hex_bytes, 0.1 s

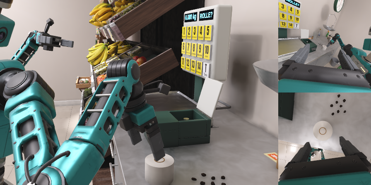R 18 288 587, 26 95 17, 54 0 -84, 94. L -338 42 1084, 75 7 -65, -63 -18 -75, 94. Camera 399, 0 24 97, 100 0 0

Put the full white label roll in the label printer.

8397FA859800800800000800800800800800800000
